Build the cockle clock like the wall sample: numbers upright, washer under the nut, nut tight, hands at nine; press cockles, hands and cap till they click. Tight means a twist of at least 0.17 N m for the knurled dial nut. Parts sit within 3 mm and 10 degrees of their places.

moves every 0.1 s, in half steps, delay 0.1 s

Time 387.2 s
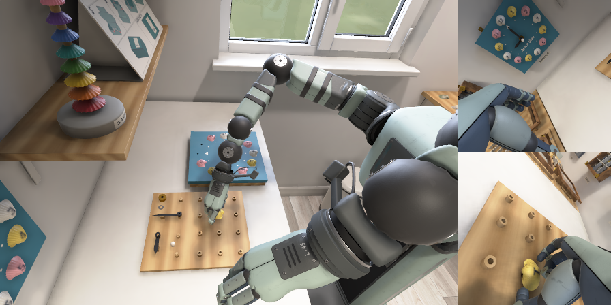C542 R503662361500600500460500408029t514511591i513568592m505537562r492534556e543576434 L517582282501600500598499520081t513510603i518411604m503411605r489410602e603534259

Rt500505500i501496500
Rt500506499i501495500
Ri501495500
Ri500495500
Rt499498500i500495500
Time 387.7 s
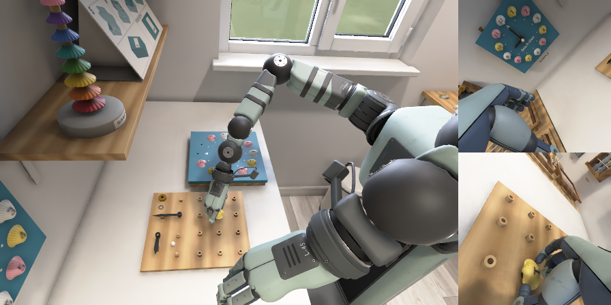C542 R503662361500600500460500408021t514516590i514562592m505537562r492534556e543576434 L517582282501600500598499520081t513510603i518411604m503411605r489410602e603534259

Rt499497500i500495500
Rt500498500i500499499
Rt500502500i500498499r500500499
Rt500504500i500497499m500500498r500500497
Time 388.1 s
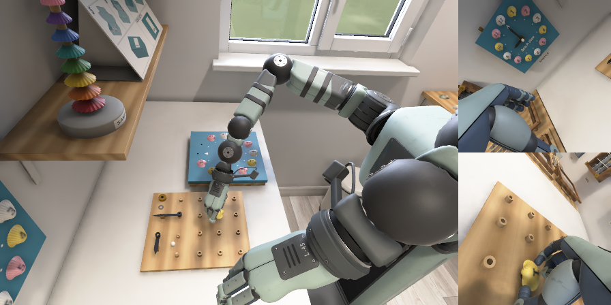C542 R502662361500600500460500408021t513515590i514559591m505537562r492534555e543576434 L517582281501600500598499520081t513510603i518411604m503411605r489410602e603534259

Rm500500497
Rt501504499i501496499
Rt501504499i501495499m500500497r500500498
R502498499
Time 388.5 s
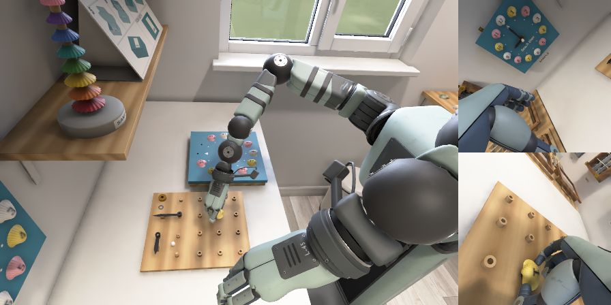C542 R503662361500600500460500408018t514517590i514559591m505537559r492534552e543576434 L517582282501600500598499520081t513510603i518411604m503411605r489410602e603534259

R502498499m500500498r500501498
R502494499
R503490501
R503482501
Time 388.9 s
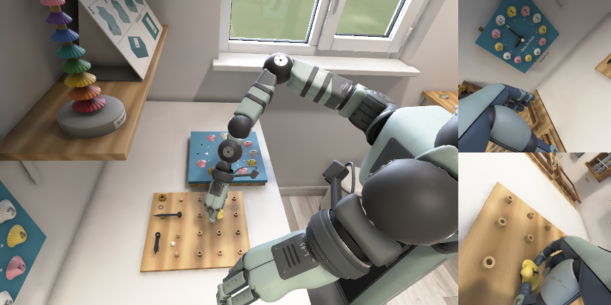C542 R503661361500600500460500408017t514518591i514558592m505537557r492535550e543575435 L517582282501600500598499520081t513510603i518411604m503411605r489410602e603534259

R502474499
R501458502
R500440508
R496438528
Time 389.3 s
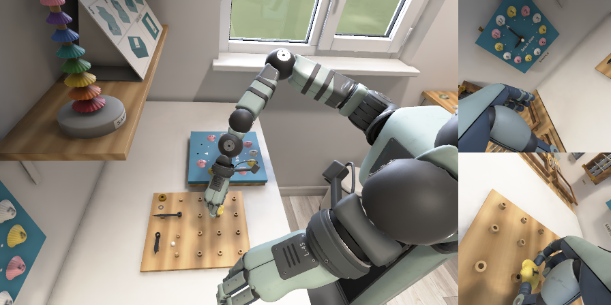C542 R502652362500600500461500408017t514518591i514558592m505537557r492535550e546570436 L517582281501600500598499520081t513510603i518411604m503411605r489410602e603534259

R487452560500502500500
R481472586500504500500
R478488597500504500500e531508551
R476496598e526514544
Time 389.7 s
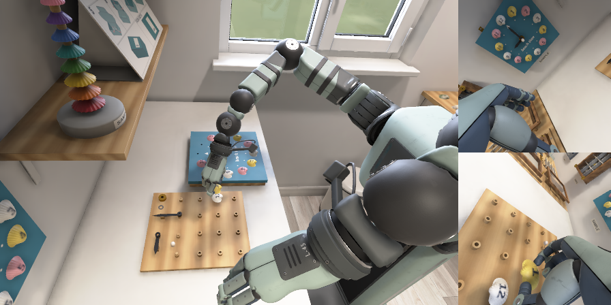C542 R499646378500600500459500409017t514518591i514558592m505537557r492535550e552568446 L517582282501600500598499520081t513510603i518411604m503411605r489410602e603534259

R476498598500502500500
R477498595500504500500
R478498597
R478498597502504499500
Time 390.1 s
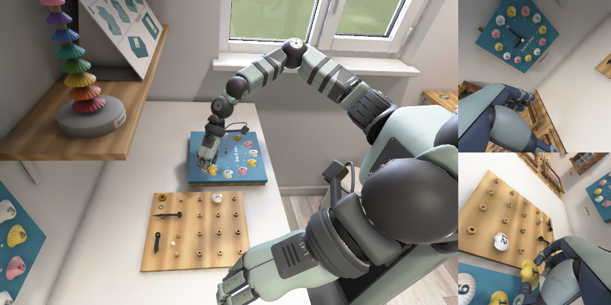C542 R493646401500600499457499410017t514518591i514558592m505537557r492535550e558570454 L517582282501600500598499520081t513510603i518411604m503411605r489410602e603534259

R477498595
R477500595500504500500
R477498595
R478500597501504502500
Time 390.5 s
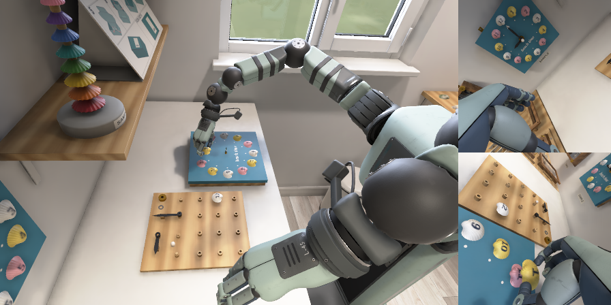C542 R488646419500600499455499411017t514518591i514558592m505537557r492535550e561571457 L517582282501600500598499520081t513510603i518411604m503411605r489410602e603534259

R479502594
R483514579502504499500
R488530550
R495536525500502500500
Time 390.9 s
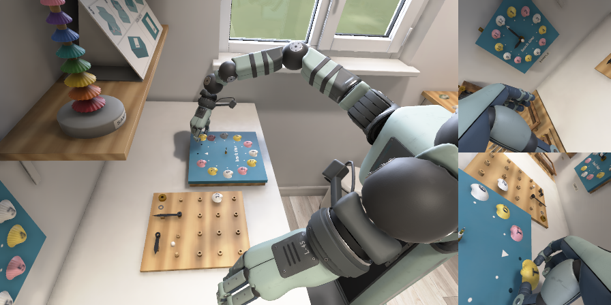C542 R484649436500600500453500412017t514518591i514558592m505537557r492535550e559574456 L517582282501600500598499520081t513510603i518411604m503411605r489410602e603534259

R499526509500504500500
R502512499
hold
hold
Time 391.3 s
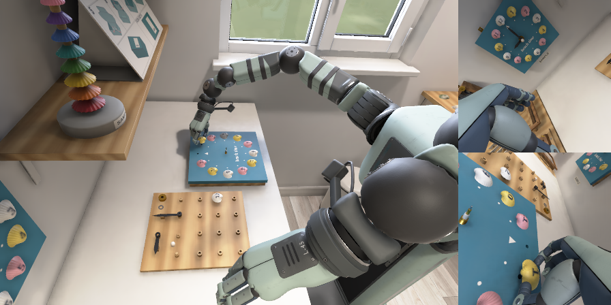C542 R484654437501600500451500413017t514518591i514558592m505537557r492535550e558576456 L517582282501600500598499520081t513510603i518411604m503411605r489410602e603534259

hold
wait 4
R503498497t499502499i501495498
hold
hold
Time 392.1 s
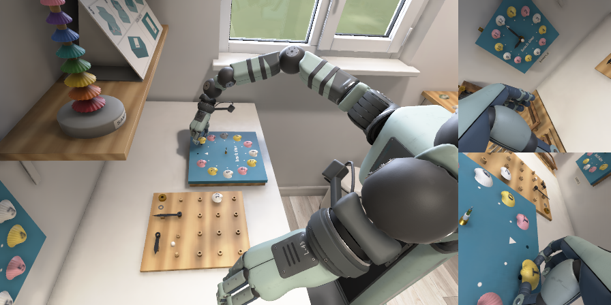C542 R484654437500600500451500413017t513518591i515558591m505537557r492535550e559576456 L517582282501600500598499520081t513510603i518411604m503411605r489410602e603534259

Rt499503499i500494498
hold
hold
R504500499502508499500
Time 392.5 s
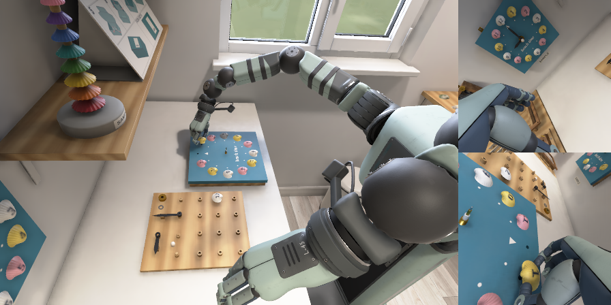C542 R484654437500600500451500413017t512518591i514558591m505537557r492535550e559576456 L517582282501600500598499520081t513510603i518411604m503411605r489410602e603534259

R502504499503514497500
R502504499
R504506499
R501506497
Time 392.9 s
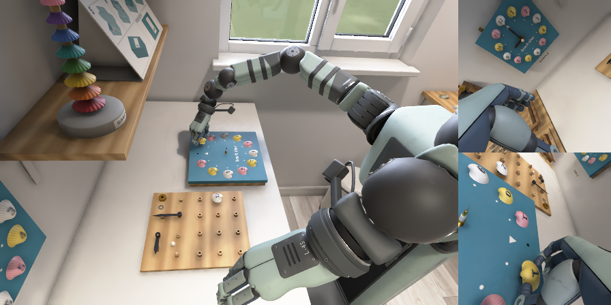C542 R484655437502600501446502416017t512518591i514558591m505537557r492535550e559576457 L517582282501600500598499520081t513510603i518411604m503411605r489410602e603534259

R502508499
R502508499
R504512499
R502514499
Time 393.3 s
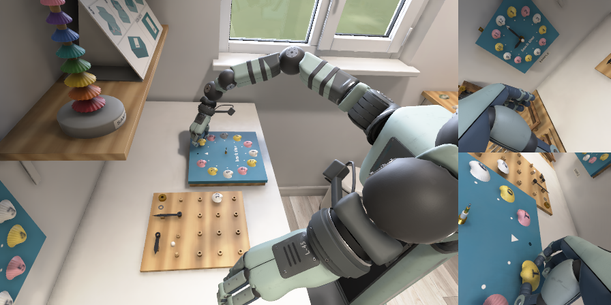C542 R484657437502600501446502416017t512518591i514558591m505537557r492535550e558578456 L518582282501600500598499520081t513510603i518411604m503411605r489410602e603534259

R499508498
R502502499
hold
hold
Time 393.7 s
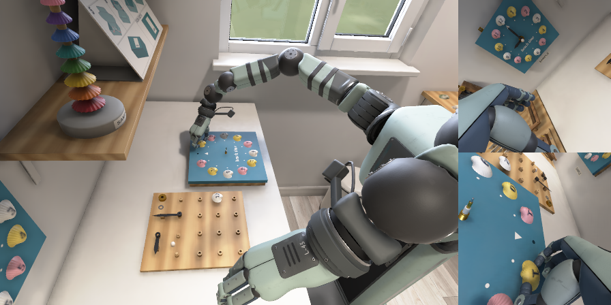C542 R484658437502600501446502416017t513518591i514558591m505537557r492535550e558578456 L517582282501600500598499520081t513510603i518411604m503411605r489410602e603534259

hold
Rt500502499i500497499
Rt500500501i500499500
Rt500499500i500501500
hold
Rt500498500i500501500
Rt500498500i500502500
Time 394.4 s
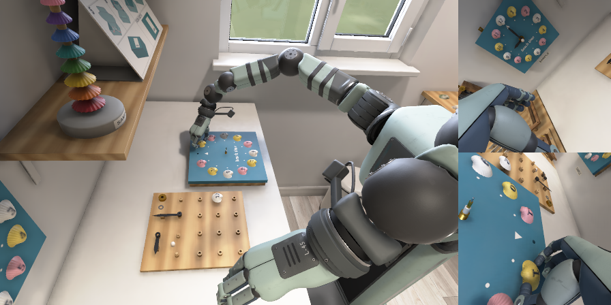C542 R484658437502600501446502416018t513517591i514559591m505537557r492535550e558578456 L517582282501600500598499520081t513510603i518411604m503411605r489410602e603534259

Rt498494500i499506500
Rt499492500i499511500m500500503r500499502
Rt500494500i498511500m500500504r500499504
Rt500497500i498509500m500500504
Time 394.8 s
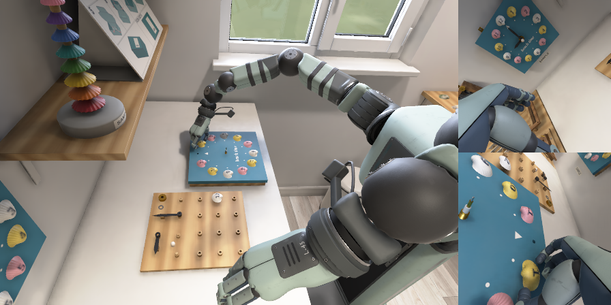C542 R484658437502600501446502416030t512510591i513568591m505537559r492534552e558578456 L517582282501600500598499520081t513510603i518411604m503411605r489410602e603534259

Rt501499500i499506500m500500503r500500503
Rt501500500i500501500
Rt501503500i501495500
Rt501506499i501491499m500500497r500500498
Rt501507499i501491499
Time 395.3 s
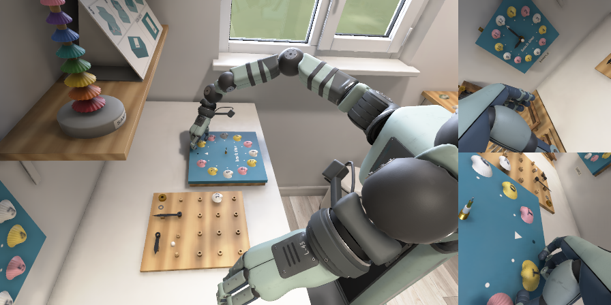C542 R484658437502600501446502416030t513510591i513569591m505536562r492534555e558578456 L517582282501600500598499520081t513510603i518411604m503411605r489410602e603534259

Rr500500498
Rt500497500i500504501m500500503r500500502
Ri499505501
hold
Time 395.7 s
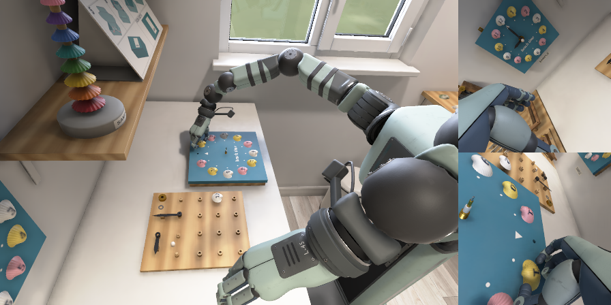C542 R484659437502600501446502416024t513514590i514565591m505536561r492534554e558578456 L517582282501600500598499520081t513510603i518411604m503411605r489410602e603534259

Ri499503501
R503494497
R503490497
R502486499e501504502
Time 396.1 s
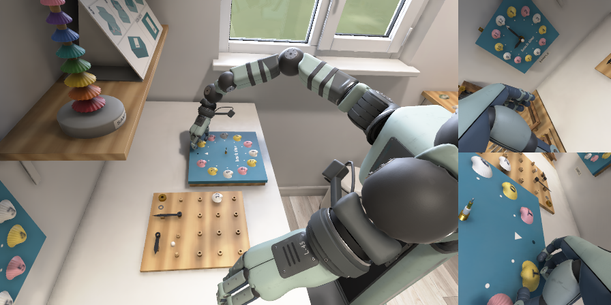C542 R484658437502600501446502416029t513511590i513569592m505537563r492534556e558578456 L517582282501600500598499520081t513510603i518411604m503411605r489410602e603534259

R502482499e500502500
R501482496i500499500
R499482490
R495486483
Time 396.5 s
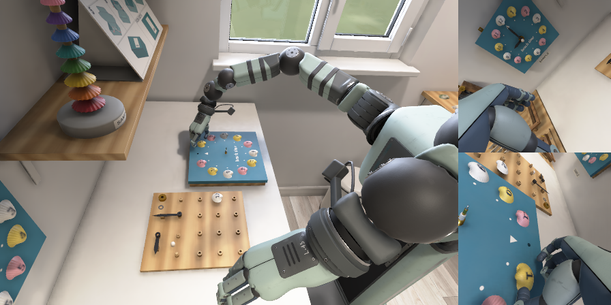C542 R484655436502600501446502416029t513511590i513568592m505537563r492534556e559577457 L517582282501600500598499520081t513510603i518411604m503411605r489410602e603534259

R490492476
R490496476
R493498483
R497502490
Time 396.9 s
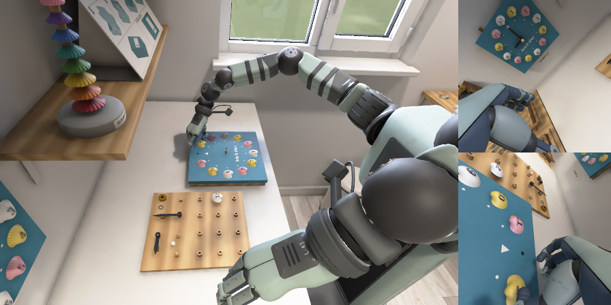C542 R481654432502600501446502416028t513511590i513568592m505537563r492534556e557577454 L517582282501600500598499520081t513510603i518411604m503411605r489410602e603534259

R501506496
R506514498
R509524503
R514532504
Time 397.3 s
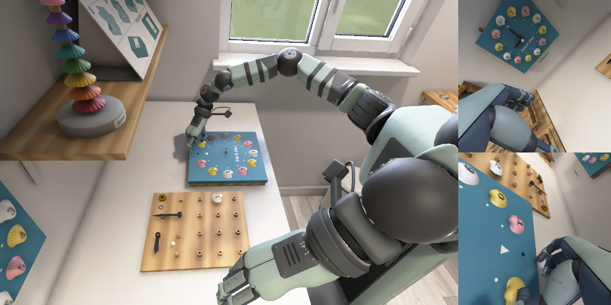C542 R482655432501600501446501416027t512512590i513568592m505537563r492534556e556578454 L518582282501600500598500520081t513510603i518411604m503411605r489410602e603534259

R514540506
R513542507t501498501
R511542507t503497501
Rt503496502
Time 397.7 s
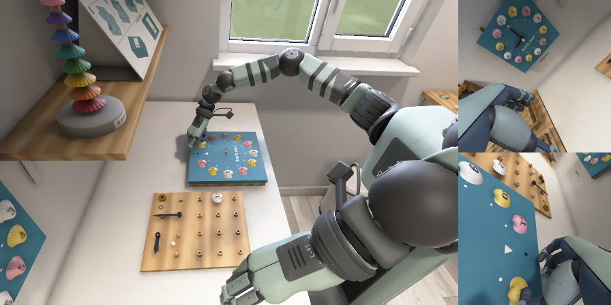C542 R482656432500600502446502416026t510513590i513568592m505537563r492534556e556578454 L518582281500600500598500520081t513510603i518411604m503411605r489410602e602534259

Rt504495502
Rt504495502
R506530506t504495502
R499506503t504495502
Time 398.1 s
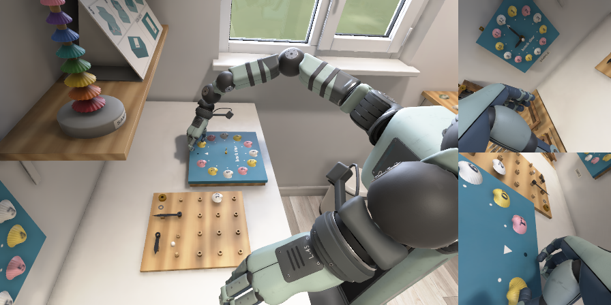C542 R482656432501600503446503416028t511512590i513568592m505537563r492534556e556578454 L518582281501600500598499520081t513510603i518411604m503411605r489410602e602534259

R496484501t504495501
R502462499
R513448481t501500500
R526448450499498503500t499502499
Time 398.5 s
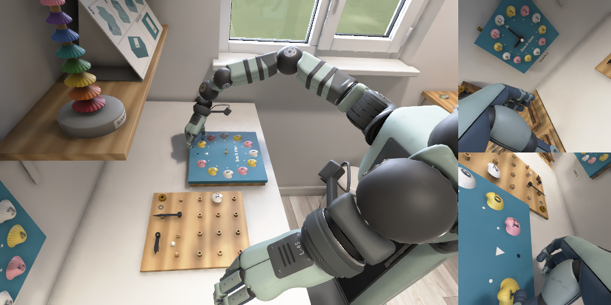C542 R482650431502600501446502416032t515508591i513568592m505537563r492534556e558574455 L517582282501600500598499520081t513510603i518411604m503411605r489410602e603534259

R534464420499496503500t498503499
R537484405500494500500
R537498398500494500500e497498497
R539498396498492501500
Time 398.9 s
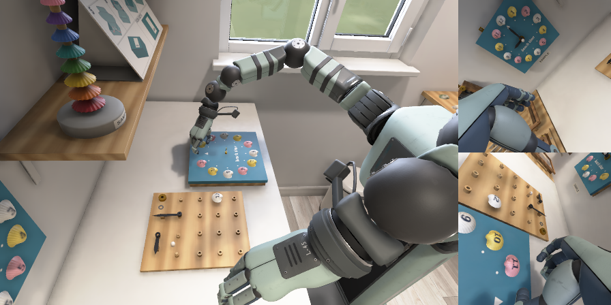C542 R489645411501600501449502414029t513510591i513568592m505537563r492534556e560571456 L517582282501600500598499520081t513510603i518411604m503411605r489410602e603534259

R541498397498494501500
R543498396501494502500
R543502395501492502500
R541506395498492501500
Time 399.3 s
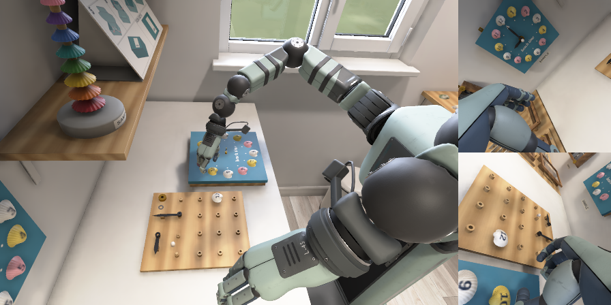C542 R498646387500600501454501411029t513511591i513568592m505537563r492534556e556569452 L518582282501600500598499520081t513510603i518411604m503411605r489410602e603534259

R532520415498494501500
R523538445498494501500e473520473
R513542475500494500500e481524485
R506530492498494501500
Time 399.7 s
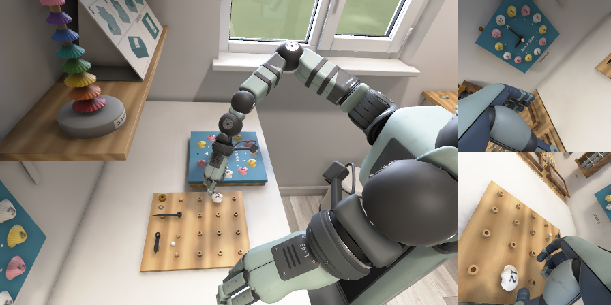C542 R502653376500600500458501409029t513511591i513568592m505537563r492534556e551571446 L517582282501600500598499520081t513510603i518411604m503411605r489410602e603534259

R502516499499494503500
hold
hold
hold
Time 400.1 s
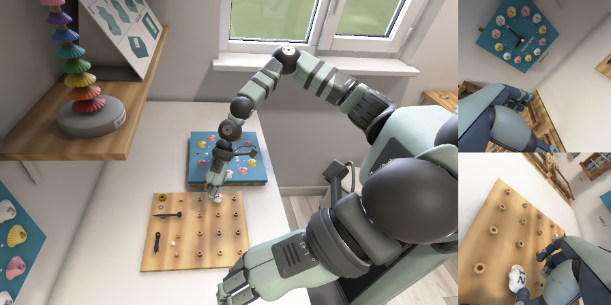C542 R502654376500600500460500408029t513511591i513568592m505537563r492534556e551572446 L517582282501600500598499520081t513510603i518411604m503411605r489410602e603534259

R500498500
R500500500
R502512499
R502524499499500498500
R500528500
